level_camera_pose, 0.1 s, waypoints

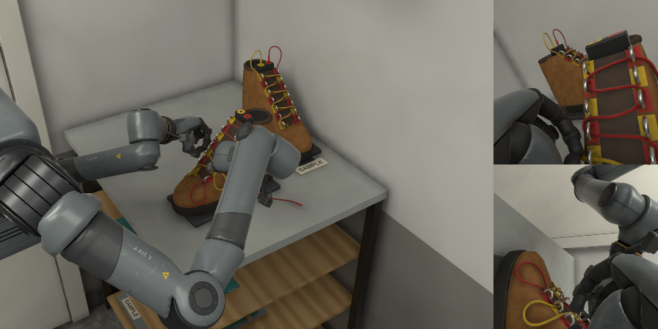R -32 792 1091, 4 71 70, -97 -14 20, 3, tips 17 32 108, 25 61 109, 6 44 75, -13 40 66. L -106 823 1216, 37 92 16, -33 29 -90, 0, tips 17 -40 107, 24 -50 109, 6 -45 65, -13 -42 58. Base. Camera 951, 0 58 81, 100 0 0
R492698523504571570403486520003t500500500i500500500m500500500r500500500 L473706554537592516467529410000t500500500i500500500m500500500r500500500 B500500500

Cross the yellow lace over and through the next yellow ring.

R493698522502568574404480521003m500500501r500500499 L473706554533593518468529410000t502497499i500503498r500500502
